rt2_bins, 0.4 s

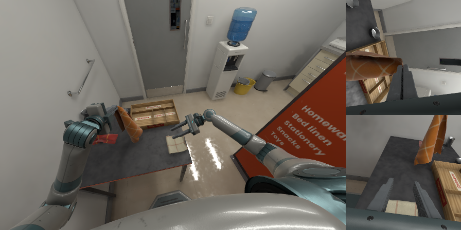R 513 -101 970, 0 87 -50, 100 -1 0, 50. L 605 200 1186, 88 -14 -45, 46 -1 89, 2. Base. Head -12 50. Camera 130 -16 1634, 62 -13 -77, -21 -98 0

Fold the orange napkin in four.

0 128 128 128 128 128 128 156 139 120 154 111 115 132 255 128 128 128 128 128
